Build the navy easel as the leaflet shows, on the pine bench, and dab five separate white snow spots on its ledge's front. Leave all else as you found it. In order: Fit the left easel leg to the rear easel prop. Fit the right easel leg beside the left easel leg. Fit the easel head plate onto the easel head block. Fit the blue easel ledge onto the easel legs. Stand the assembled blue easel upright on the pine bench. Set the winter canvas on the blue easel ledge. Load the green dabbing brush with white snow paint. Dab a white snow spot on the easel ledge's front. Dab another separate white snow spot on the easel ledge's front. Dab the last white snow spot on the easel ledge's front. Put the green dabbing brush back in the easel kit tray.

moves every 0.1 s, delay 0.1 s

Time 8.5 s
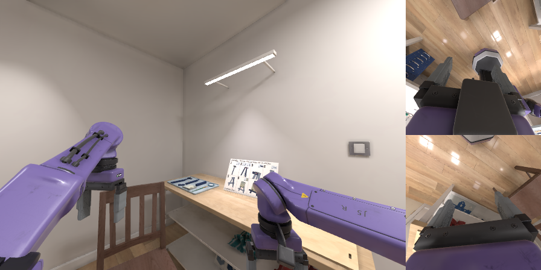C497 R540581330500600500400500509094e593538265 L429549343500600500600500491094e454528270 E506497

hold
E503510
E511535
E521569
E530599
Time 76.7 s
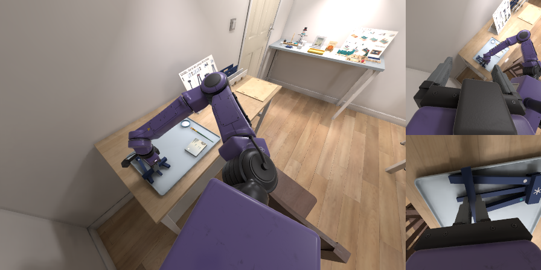C549 R440649333500600500422500562015e511557358 L419463269492565575597523490094e448504203 E440548

hold
hold
R499505500
R500509500
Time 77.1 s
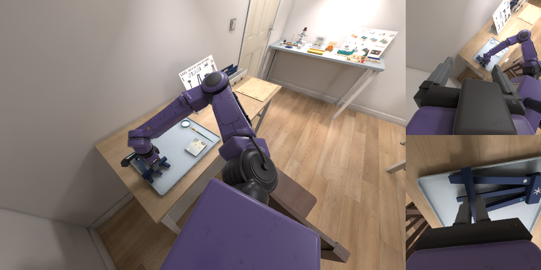C549 R440649333500600500422500562015e511557358 L419463269492565575597523490094e448504203 E440548

R500509500
R500506500500500500510
R500502500500500500509
hold
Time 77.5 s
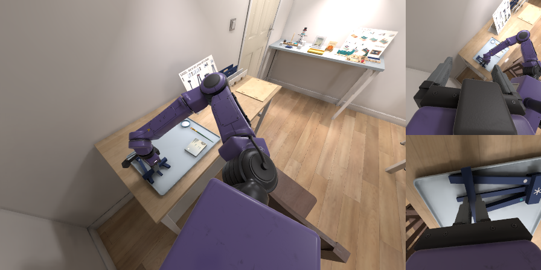C548 R440651333500600500422500562025e510558358 L419463269492565575597523490094e448504203 E440548

hold
R500497500
R499483501500501500500
R497468502500504500540
R490469507500516500540
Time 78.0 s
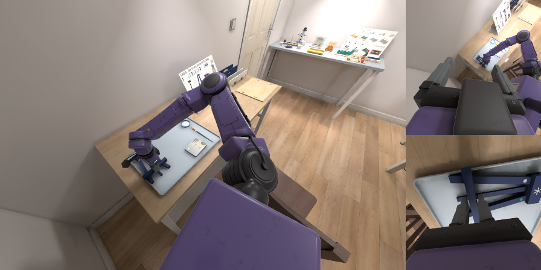C548 R440649333500600500422500562024e511556358 L419463269492565575597523490094e448504203 E440548

R484480513500529500540
R478493518500540500528
R474501521500545500500
R472504522500547500500
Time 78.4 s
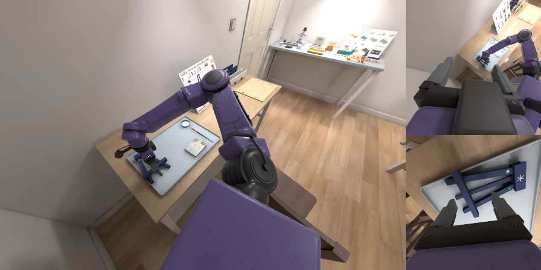C548 R435642337500600500444500583085e509555357 L419463269492565575597523490094e448504203 E440548

R473505522500547500500
R473505522500547500500
R473505522500547500500
R473506522500547501500
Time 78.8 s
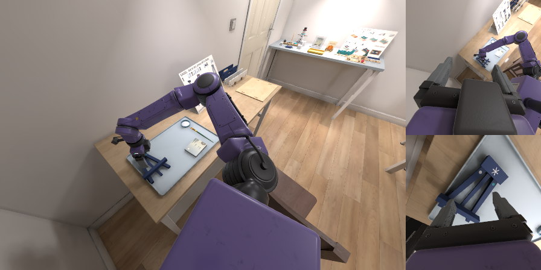C548 R426644344501600500493500600085e502558356 L419463269492565575597523490094e448504203 E440548

R473506522500547501500
R472505522501547501500
R474505520501545500500
R481503514501532500500
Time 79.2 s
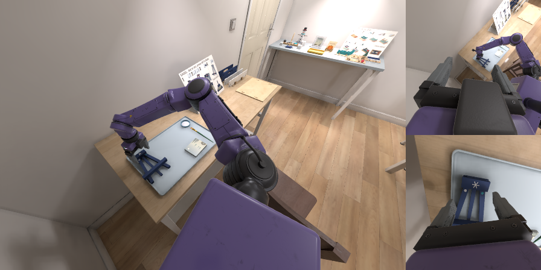C548 R417646351500600500543500590085e495561353 L419463269492565575597523490094e448504203 E440548

R489502508500518501500
hold
hold
hold
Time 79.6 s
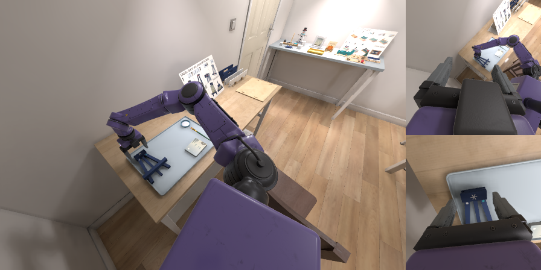C548 R414647354500600500562500579085e493562352 L419463269492565575597523490094e448504203 E440548

hold
R500511500500501500500
R500522501
R500527501
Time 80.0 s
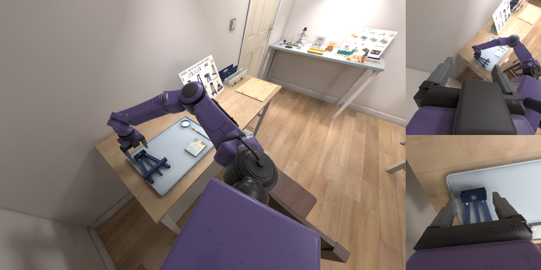C548 R414648354500600500562500578085e492564352 L419463269492565575597523490094e448504203 E440548

R500525500
R500518500
R500511499
R500506499
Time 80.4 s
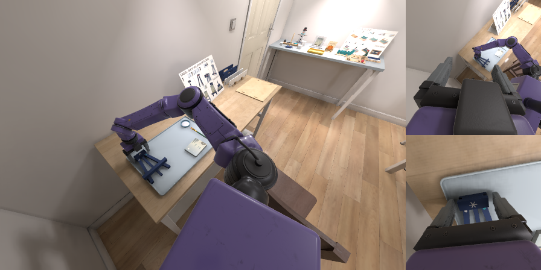C549 R414655354500600500563500578085e491567352 L419463269492565575597523490094e448504203 E440548

hold
hold
hold
R500500500500500500460
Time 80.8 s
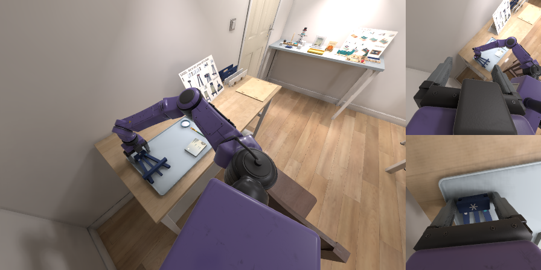C548 R414657354500600500563500578085e490567352 L419463269492565575597523490094e448504203 E440548

R500500500500501500460
R500499500500501500460
R500500500500500500490
R502488502501500500490
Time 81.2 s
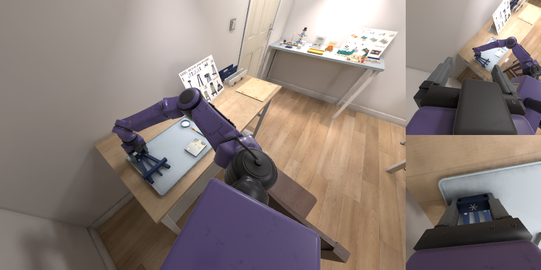C548 R414657354500600500563500578063e490568352 L419463269492565575597523490094e448504203 E440548

R505468504502501501490
R514453512504503504500
R528449523507505508500
R540454533510507511500
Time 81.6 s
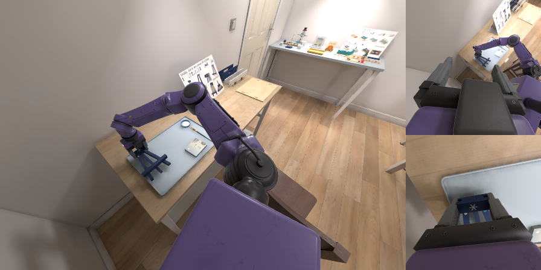C548 R417645358496600504565500576063e498561355 L419463269492565575597523490094e449504203 E440548

R548459540512509513500e578487518
R552464543513510514500
R553466544515510514500
R554467544515510514500
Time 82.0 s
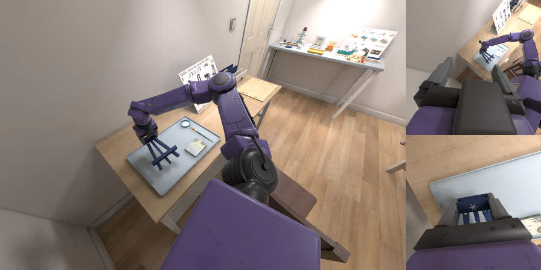C549 R432633371482596519572500569063e523558360 L419463269492565575597523490094e448504203 E440548

R555468544516510514500
R556470545516510513500
R557471546517510513500
R557473547518511513500
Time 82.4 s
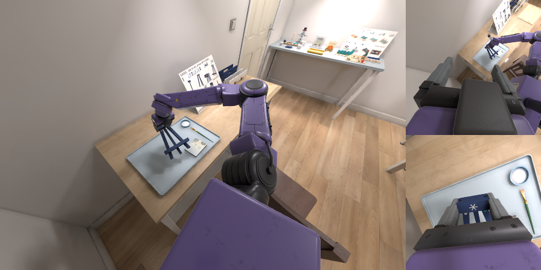C548 R449623385470588537579501562063e549566357 L419463269492565575597523490094e448504203 E440548

R558474548519511512500
R559475548519511512500
R561476549520511511500e548546460
R562478549520512511500e542541458
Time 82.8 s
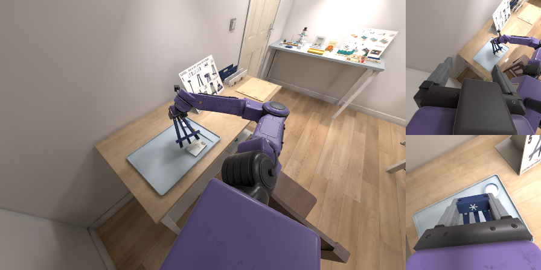C549 R465616398464576555584501554063e564579350 L419463269492565575597523490094e448504203 E440548

R564480550521512510500
R564481550521512509500
R565483550521512509500
R565484549522512509500
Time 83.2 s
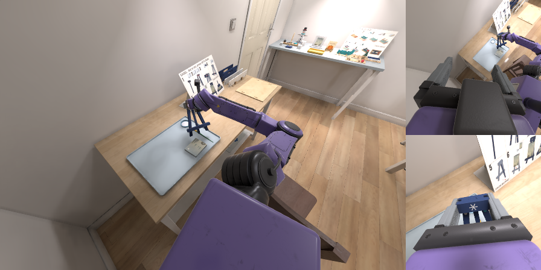C548 R486609416465555576591500542063e578594334 L419463269492565575597523490094e448504203 E440548

R565486548522511508500
R566488548523511507500
R566490548523511507500
R566492548523511506500
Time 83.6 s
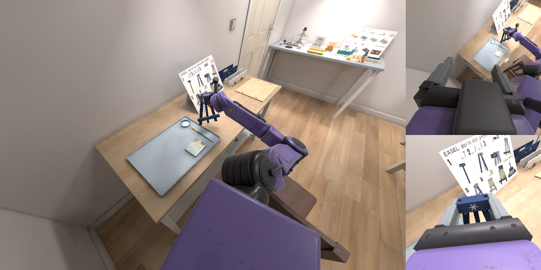C548 R506605432471532590595500531063e581604324 L419463269492565575597523490094e448504203 E440548

R566494547523511506500
R565499545523511505500e480534489
R562504541522511505500e476533494 Le501499500
R550515533518509503500e475530497
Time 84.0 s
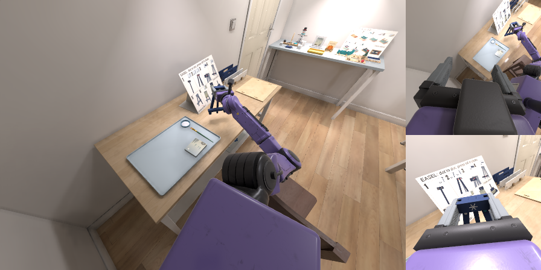C548 R527603447481506598598500519063e576614319 L419464269492566575597523490094e449503203 E440548

R533527521e477525497 Le498501500
R516534511e482520496
R506531504502501500500e486515496
R502523501e491510497
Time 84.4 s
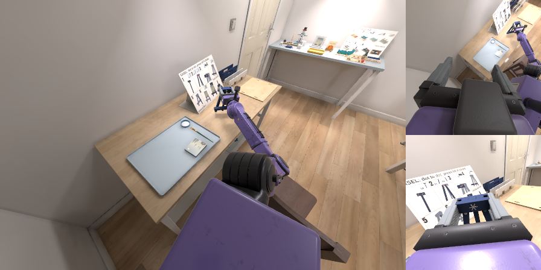C549 R535612452485497599599500515063e570621318 L419463269492565575597523490094e448504203 E440548

Le503499500
hold
hold
hold
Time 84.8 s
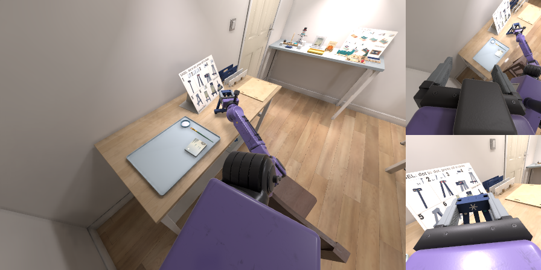C548 R535615452485496599599500515063e568623318 L419463269492565575597523490094e448504203 E440548

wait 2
R501501495
R502500488499500500500e512495491
R503501480495500500500e526483488
R505500474491500499500e541464489
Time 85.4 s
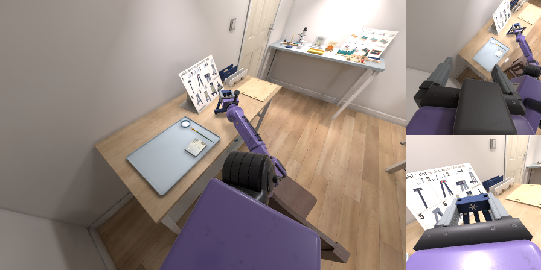C549 R535615450485496599599500515063e571622315 L419464269492566575597523490094e449504203 E440548

R505501473484500498500e554438495 Le500500500
R504502473479500497500e554422500
R501504471477500497500e544421502
R499506470479500497500
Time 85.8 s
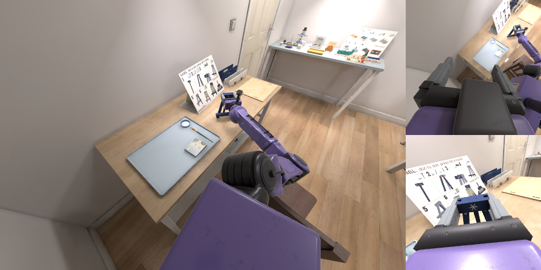C549 R538615442486513598599500514063e587601314 L419463269492565575597523490094e448504203 E440548

R499506474
R500505481494500499500
R501503489499500500500
hold
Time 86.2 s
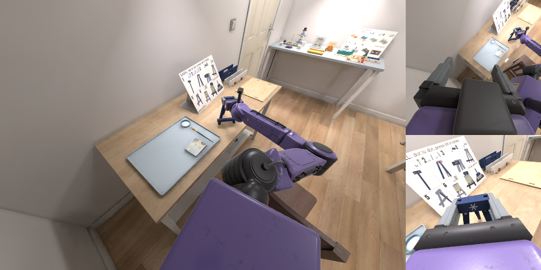C548 R538616434486527595599500514063e592593312 L419463269492565575597523490094e449503203 E440548

hold
hold
hold
hold
R500500500500500500508
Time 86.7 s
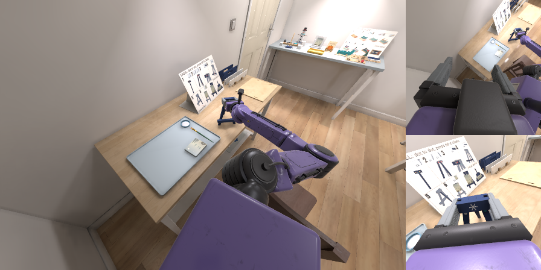C548 R538616434486526596599500514063e592594311 L419463269492565575597523490094e449503203 E440548

hold
R500500500500500500519
hold
R500499497
